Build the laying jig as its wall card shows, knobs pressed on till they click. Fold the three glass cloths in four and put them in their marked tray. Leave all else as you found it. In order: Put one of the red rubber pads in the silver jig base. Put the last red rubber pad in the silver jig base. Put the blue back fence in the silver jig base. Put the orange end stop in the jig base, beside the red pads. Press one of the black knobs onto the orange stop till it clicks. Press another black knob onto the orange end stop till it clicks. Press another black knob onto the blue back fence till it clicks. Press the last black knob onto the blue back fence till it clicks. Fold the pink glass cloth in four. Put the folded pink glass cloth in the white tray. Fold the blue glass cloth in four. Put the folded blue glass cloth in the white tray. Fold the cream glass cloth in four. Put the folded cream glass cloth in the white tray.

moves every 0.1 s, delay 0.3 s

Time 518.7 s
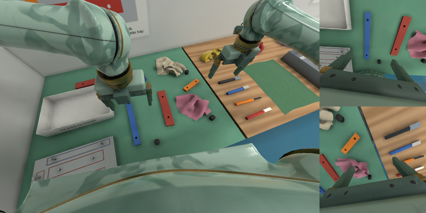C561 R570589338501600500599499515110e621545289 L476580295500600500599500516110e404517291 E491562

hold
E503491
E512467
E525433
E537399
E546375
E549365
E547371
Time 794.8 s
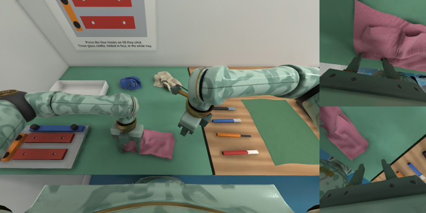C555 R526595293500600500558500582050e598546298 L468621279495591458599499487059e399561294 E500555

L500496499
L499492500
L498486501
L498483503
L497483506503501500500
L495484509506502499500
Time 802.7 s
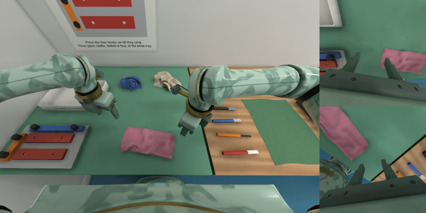C555 R526595293500600500558500582050e598546299 L446598309501600500597499476070e379544281 E500555

R499501499500496500506 L498499500
R498502498500491500500 L496499500
R497504497500486500500 L493499500
R496505497500483500500 L491499499
R495505497500481500500 L491499499500499501500
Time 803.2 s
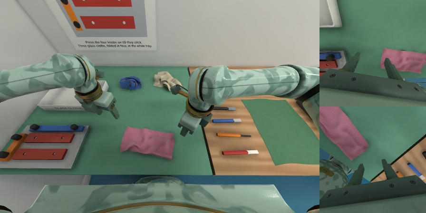C555 R526595293500600500556500583056e597547299 L445598309501600500597499475070e378544281 E500555

R495505497500480500500 L491499499
R496506497501480500500e494513500 L491499500
R496506496501480500500e494514499 L490498500
R496506496500481500500e494513499 L490498499
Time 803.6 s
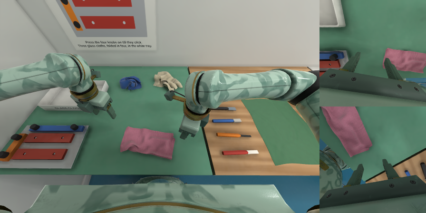C555 R524598292500600500535500594056e596550299 L442597309500600500597500475070e376544278 E500555

R495505496500481500500 L491499499
R495506497500480500500 L491499499
R495505497500480500500 L491499500501500500500
R496506497500481500500 L491499500
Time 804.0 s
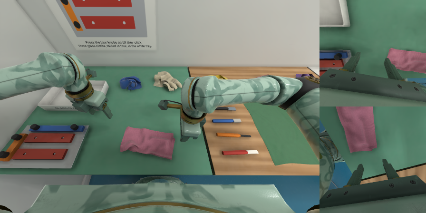C555 R522600291500600500507500600056e593555299 L438597309500600500597500476070e374543275 E500555

R496506497501481500500 L491499499
R495506496500481500500e494514498 L491498499
R495506496500480500500e494515497 L491498500
R495506497500480500500e494514497 L491499500
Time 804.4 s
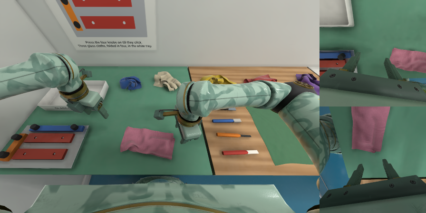C555 R520603290500600500478500598056e591559299 L434597309500600500597500476070e372543272 E500555

R495507497500480501500 L490499499
R494508497500481501500 L490499499
R493509497501481500500 L491498500
R493509497501481500500 L491499500
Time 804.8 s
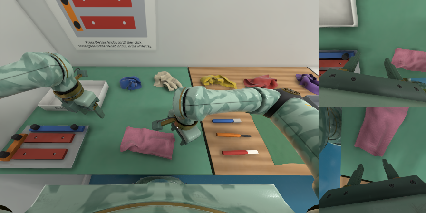C555 R518606289501600500451501587056e588565298 L430597309500600500597500476070e370543268 E500555

R493508497500481500500 L491499500
R494508497500480500500e492516495 L491499499
R493509497500480500500 L491498499
R493509497500481501500 L491498499
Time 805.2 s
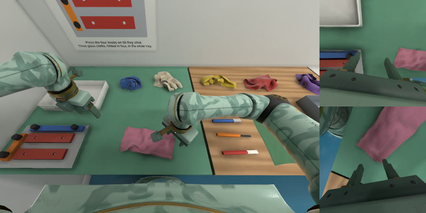C555 R515609288500600500428500570056e585570297 L426596309500600500597500476070e368542265 E500555

R493509498501481501500 L491498500
R494509497501480500500 L491499500
R494508497500481500500 L491499499
R495507498500485500500e494513492 L492499499
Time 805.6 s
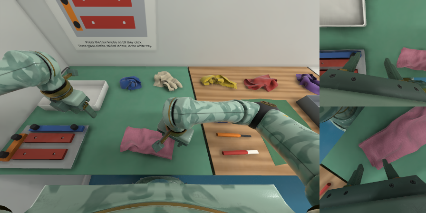C555 R512613286500600499411501546056e581576294 L422596309500600500597500476070e367541262 E500555

R496505498500489500500 L495499499
hold
R499500500500498501500 L499500500
R500500500
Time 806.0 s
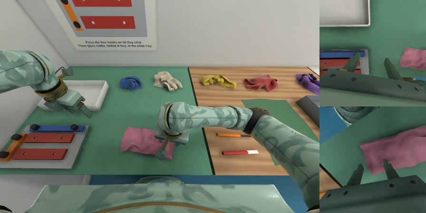C555 R510617286501600500402501521056e579582292 L419595309500600500597500476070e366541259 E500555

hold
hold
hold
R500502499501501500500
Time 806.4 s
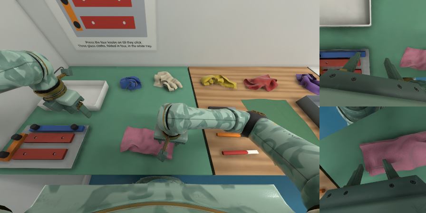C555 R509617286500600499401500516056e578583291 L418595309500600500597500476070e366541259 E500555

R501504498501502500500
R502507498500503499500
R502509498500503500500
R501508498500503500500
R501505498
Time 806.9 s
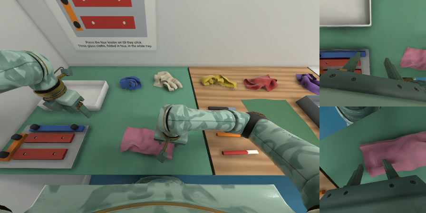C555 R509618285500600500401500517056e578584290 L418595309500600500597500476070e366541259 E500555

R500503499
hold
hold
hold
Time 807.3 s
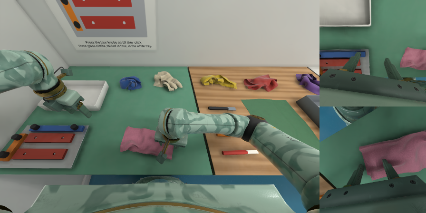C555 R510622285500600500402500521056e579586288 L418595309500600500597500476070e365541259 E500555

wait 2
R500501499
R500502499
R501502500
R501502500
R500503500
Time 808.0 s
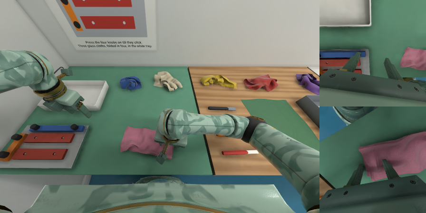C555 R510622284500600500402500521056e579587287 L418595309500600500597500476070e366541259 E500555

hold
R501502500
hold
hold
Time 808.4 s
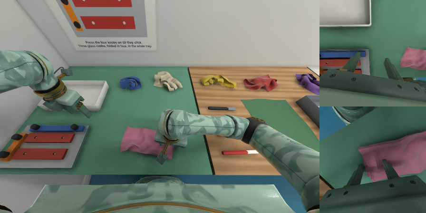C555 R510623285500600500402500521056e579588287 L418595309500600500597500476070e365541259 E500555

hold
hold
R500502500
R500502500500500501500
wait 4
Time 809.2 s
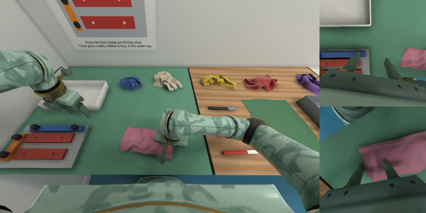C555 R510623285498600500402498521056e580588286 L418595309500600500597500476070e366541259 E500555

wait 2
R499502500500501500497
R498502500
R496502500500500500500
R495502501500500500497
hold
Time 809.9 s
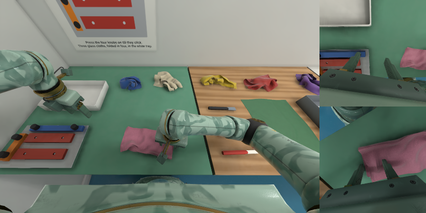C555 R509623285498600501402498522053e580588286 L418595309500600500597500476070e365541259 E500555

R498502500500500500497
hold
R500502499500500500497
hold
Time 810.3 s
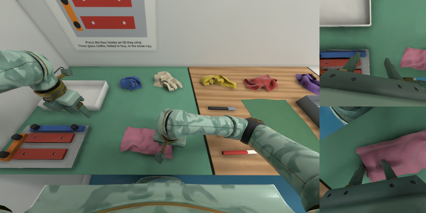C555 R508623285498600501402498522047e578588287 L418595309500600500597500476070e366541259 E500555

R500502499499499499497
hold
hold
R501502499500500500500
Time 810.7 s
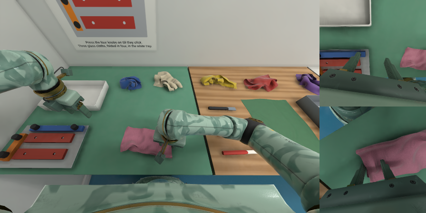C555 R508623285498600501402498522041e578588286 L418595309500600500597500476070e366541259 E500555

R500502499500500500497
R498502500
R496502500499500500497
R495502501
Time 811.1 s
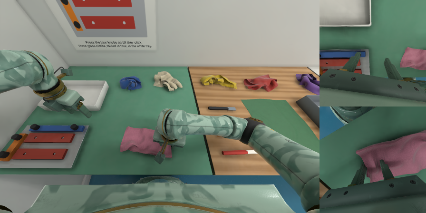C555 R508623285498600501402498521038e578588287 L418595309500600500597500476070e366541259 E500555

R495502500500500499497
hold
R499502500500500500497
hold
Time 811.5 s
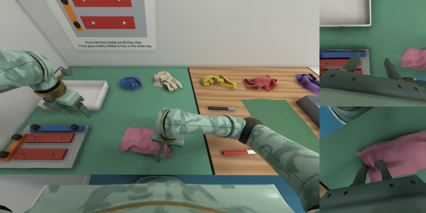C555 R507623285498600500402498521035e577588287 L418595309500600500597500476070e365541259 E500555

hold
hold
R500502500500500499497
R498503500
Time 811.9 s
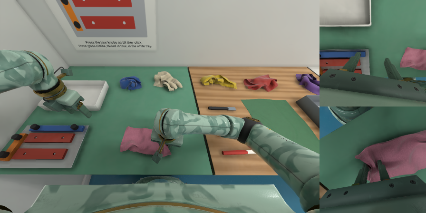C555 R506623286498600501402498521028e576588287 L418595309500600500597500476070e365541259 E500555

R497502500499500499497
R496502500499500500500
R496502501500500500497
R496502501
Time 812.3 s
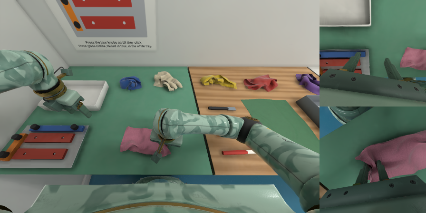C555 R505623286498600501402498521022e575588288 L418595309500600500597500476070e365541259 E500555

R496502500500500500497
R497502500
R499502500500500500497
hold
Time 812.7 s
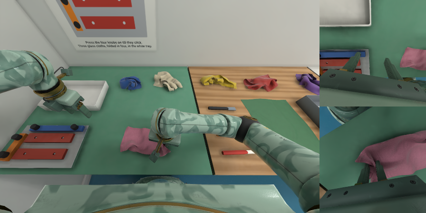C555 R504623286499600501402498521016e574588288 L418595309500600500597500476070e365541259 E500555

R500502500499500500497
hold
R501502499500500500497
hold
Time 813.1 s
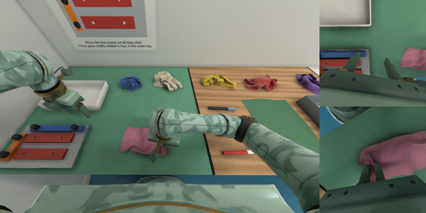C555 R503623286498600501402498521011e573588288 L418595309500600500597500476070e366541259 E500555

R501502500500500500497
hold
R500502500
R500499500
